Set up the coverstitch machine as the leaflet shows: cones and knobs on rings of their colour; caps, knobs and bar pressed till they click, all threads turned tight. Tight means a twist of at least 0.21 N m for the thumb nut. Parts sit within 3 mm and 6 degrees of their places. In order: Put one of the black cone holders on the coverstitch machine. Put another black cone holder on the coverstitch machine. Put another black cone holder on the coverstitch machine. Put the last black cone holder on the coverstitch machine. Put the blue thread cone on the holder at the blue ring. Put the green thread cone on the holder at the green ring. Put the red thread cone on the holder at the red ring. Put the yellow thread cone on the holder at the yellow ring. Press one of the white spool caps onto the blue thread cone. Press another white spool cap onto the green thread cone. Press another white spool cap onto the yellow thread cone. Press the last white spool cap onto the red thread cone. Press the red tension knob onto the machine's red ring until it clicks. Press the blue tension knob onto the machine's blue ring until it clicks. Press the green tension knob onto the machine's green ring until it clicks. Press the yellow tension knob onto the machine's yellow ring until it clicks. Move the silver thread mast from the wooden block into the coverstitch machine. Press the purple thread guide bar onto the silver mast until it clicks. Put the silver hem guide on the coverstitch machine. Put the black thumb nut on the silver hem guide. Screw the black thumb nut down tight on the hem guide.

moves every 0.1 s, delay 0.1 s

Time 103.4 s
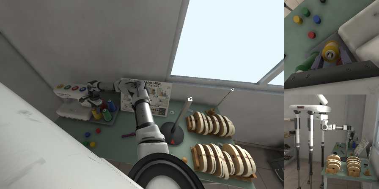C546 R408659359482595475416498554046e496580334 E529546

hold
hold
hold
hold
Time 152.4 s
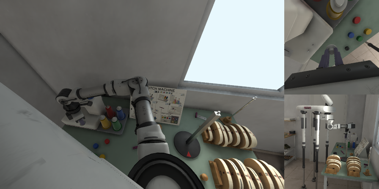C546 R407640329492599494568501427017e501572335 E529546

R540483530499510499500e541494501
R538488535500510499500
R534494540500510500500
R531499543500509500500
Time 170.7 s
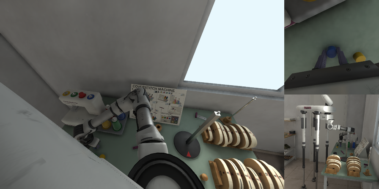C546 R419679303500600500595500469033e498589334 E529546

R499474505
R498469513500501500500
R497462520
R496458526
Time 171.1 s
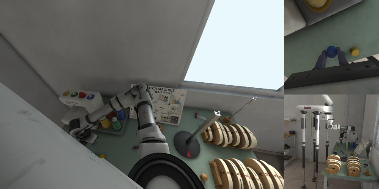C546 R418666307500600500595501468033e501581335 E529546

R495457528
R495457529500499500500
R495458530
R496459531
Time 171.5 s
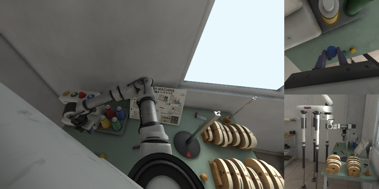C546 R416647319499600500595501469033e504572335 E529546

R496459532
R495459533
R495460533
R494463535501499499500
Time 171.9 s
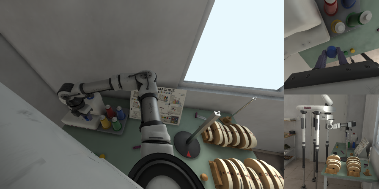C546 R414629333499600500595501469033e504563334 E529546

R493466539
R493472543500500500500
R493478545
R493486545
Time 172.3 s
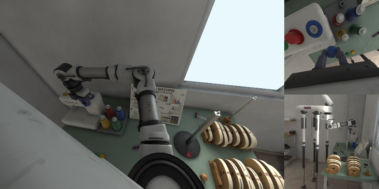C546 R412615350500600499595500469033e499559333 E529546

R493492540
R496499528
R498503516
R499504507
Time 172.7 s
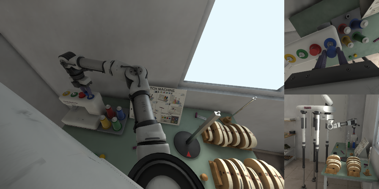C546 R410612365500600499595500469033e493560332 E529546

R499502503
hold
hold
hold
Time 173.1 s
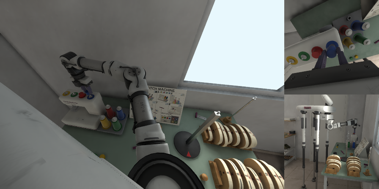C546 R409613366500600500595500469033e493560332 E529546

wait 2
R501506498
R501511497501500500500
R501511498
R500508499
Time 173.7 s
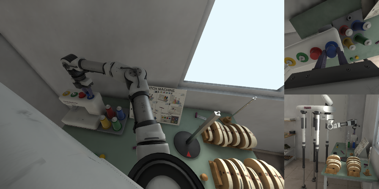C546 R410616365500600501595500469033e494561333 E529546

R500508500
R500509500
R500510500
R500511500
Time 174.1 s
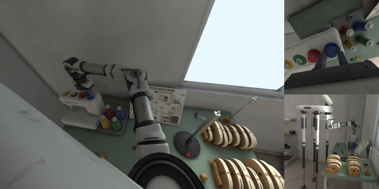C546 R410620365500600501595501469033e494563333 E529546

R500512499
R500515499
R500515499
R500514499
R500506499
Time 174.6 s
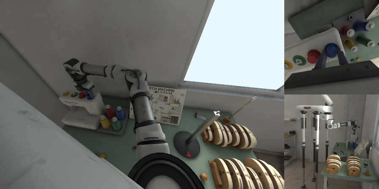C546 R409620366499600502595501469033e494564334 E529546

R500498499
R500496499
hold
hold
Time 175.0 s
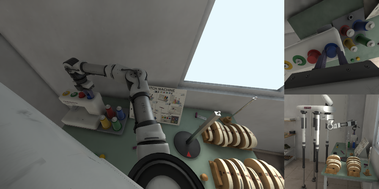C546 R410620365499600501595501469033e494563333 E529546

R500496499500500500514
hold
hold
hold
hold
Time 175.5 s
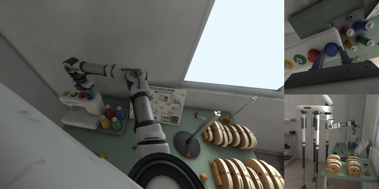C546 R409619365499600501595501469047e494563333 E529546

hold
hold
hold
R500491501
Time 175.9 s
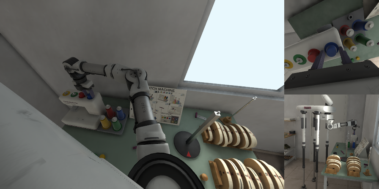C546 R409619365499600501595501469047e494563333 E529546

R500483500
R500484494500498500500
R501492487500495499500
R502500476501491499500
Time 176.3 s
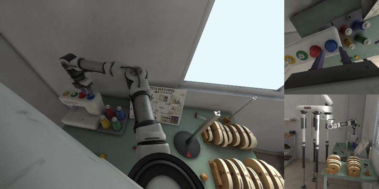C546 R410613362500600501596500473047e495560333 E529546

R502506465502487500500
R503512458502485500500
R503516454502484500500
R504521454502483500500e510507502
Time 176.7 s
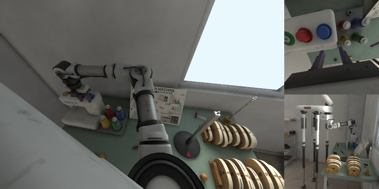C546 R411618345500600505600501494047e500559333 E529546

R505524456502483500500e508512503
R506527458502483500500e505510502
R507530460503483500500e504510502
R508532462503483501500e504512502
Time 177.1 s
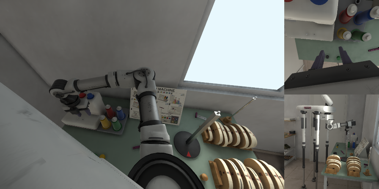C546 R413628329499600508599500517047e503562334 E529546

R508533464503483502500
R508535465503484501500
R508535465503484501500
R508535464503484502500
